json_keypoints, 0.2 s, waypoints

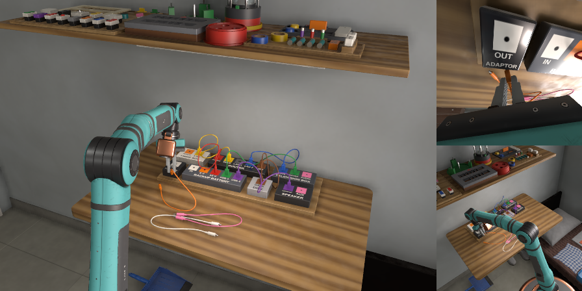R 661 298 67, -29 -24 -92, 64 -77 0, 10. Base. Camera -248 -594 864, 71 52 -48, 59 -81 1
{"arm": {"points": [696.1, 327.0, 177.8, 651.0, 309.4, 66.9, 670.5, 285.9, 67.0]}, "base": [0.0, 0.0, 0.000]}

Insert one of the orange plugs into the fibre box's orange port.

{"arm": {"points": [703.6, 332.4, 185.9, 659.4, 314.1, 75.0, 677.6, 292.1, 75.0]}, "base": [0.1, 0.0, 0.000]}
